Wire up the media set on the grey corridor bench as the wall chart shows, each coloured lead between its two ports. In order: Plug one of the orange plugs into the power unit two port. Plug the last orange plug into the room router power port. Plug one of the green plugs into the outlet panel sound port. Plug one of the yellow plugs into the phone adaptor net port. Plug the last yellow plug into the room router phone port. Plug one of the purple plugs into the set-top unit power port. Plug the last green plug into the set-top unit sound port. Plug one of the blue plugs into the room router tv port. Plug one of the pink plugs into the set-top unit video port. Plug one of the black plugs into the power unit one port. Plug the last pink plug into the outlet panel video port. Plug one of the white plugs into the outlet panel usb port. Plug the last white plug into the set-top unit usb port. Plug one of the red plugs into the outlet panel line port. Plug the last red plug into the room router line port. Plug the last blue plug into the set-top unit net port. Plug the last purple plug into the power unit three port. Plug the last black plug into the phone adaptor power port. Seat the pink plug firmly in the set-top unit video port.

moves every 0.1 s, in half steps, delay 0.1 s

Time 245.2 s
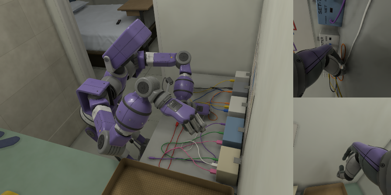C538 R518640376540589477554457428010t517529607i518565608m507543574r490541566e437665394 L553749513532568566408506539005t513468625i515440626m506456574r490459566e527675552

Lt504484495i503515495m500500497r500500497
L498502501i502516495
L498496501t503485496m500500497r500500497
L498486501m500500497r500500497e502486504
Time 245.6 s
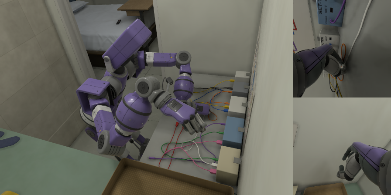C538 R518640376540589477554457428010t517529607i518565608m507543574r490541566e437666394 L553749513532568566408506539003t513466624i515441626m506456571r490459563e527675553

L501468502t502487496i502513495m500500497e502472506
L501454502t502490497i501509497m500500497r500500497
L500446500t502492498i501508498m500500497
L500450500m500500497r500499498
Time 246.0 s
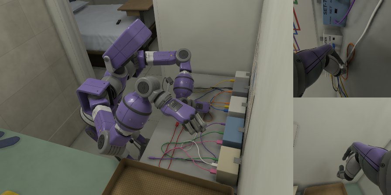C538 R518640376540589477554457428010t517529607i518565608m507543574r490541566e437665394 L553742513532568566408506539004t514467625i516441626m506456568r490459560e527669554

L500468500
hold
hold
L500500500
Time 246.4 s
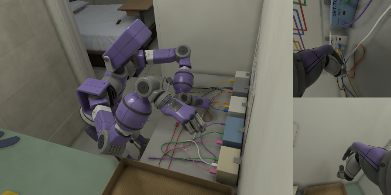C538 R518640376540589477554457428010t517529607i518565608m507543574r490541566e437665394 L553737513532568566408505539004t514468625i516441626m506456565r490458558e527667555

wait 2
L497492482500514500500t502488497i502510496
L493484464500530500500i502511496m500500499r500499499
L491480454500538500500m500500498r500499498e499472494
L491484454501538502500
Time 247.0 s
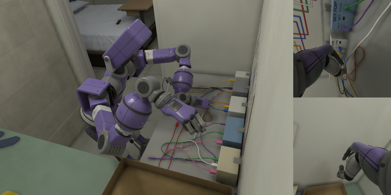C538 R518640376540589477554457428010t517529607i518565608m507543574r490541566e437666394 L553735508541568561414505551004t514467625i516441626m506456565r490458558e527664555

L494486455501536502500
L494486455500536500500
L491492454500536500500t502487496i502512496m500499499
L492492451498538501500t502488497i502511497
